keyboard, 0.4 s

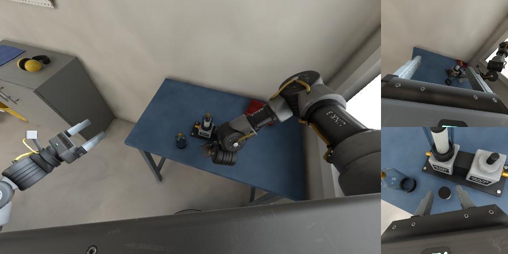R 91 691 360, -13 79 60, 97 0 22, 56. L -340 472 308, 63 7 77, 76 -24 -60, 110. Camera 755, 0 83 56, 100 0 0

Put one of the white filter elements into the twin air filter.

R> a5 f29 w14
